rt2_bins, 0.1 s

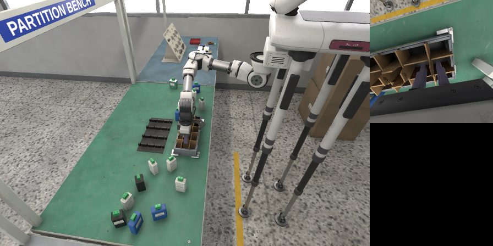R 558 313 68, 0 0 -100, -14 99 0, 24. Base. Camera 320 1067 852, 24 -73 -64, -96 -29 -2

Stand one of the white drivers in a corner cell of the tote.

0 128 128 130 128 128 128 199 128 128 128
